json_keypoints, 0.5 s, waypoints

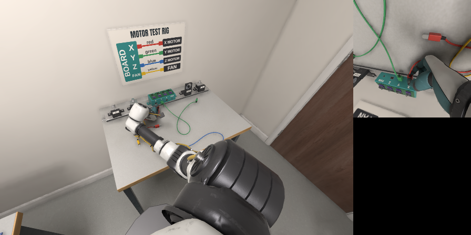R 489 -578 43, 32 -94 -10, -5 9 -99, 1, tips 15 36 124, 16 59 126, 7 45 64, -10 43 57, -22 42 52. Base. Head -58 45. Camera 52 -74 632, 35 -60 -72, -85 -53 3
{"arm": {"points": [450.8, -465.0, 55.2, 489.4, -579.1, 53.2, 488.4, -577.2, 32.6], "thumb": [15.2, 36.3, 124.0], "index": [15.7, 59.0, 125.5], "middle": [6.9, 44.8, 64.0], "ring": [-10.4, 42.6, 57.1], "little": [-22.0, 41.8, 51.9]}, "base": [0.0, 0.0, 0.000], "head": [-1.011, 0.777]}

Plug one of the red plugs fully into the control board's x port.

{"arm": {"points": [450.7, -472.4, 52.0, 491.0, -585.8, 50.5, 490.3, -584.1, 30.6], "thumb": [16.0, 43.0, 122.1], "index": [16.8, 51.7, 123.3], "middle": [6.8, 44.7, 63.2], "ring": [-10.6, 42.7, 57.0], "little": [-21.7, 41.8, 51.7]}, "base": [0.0, 0.1, 0.000], "head": [-1.010, 0.777]}
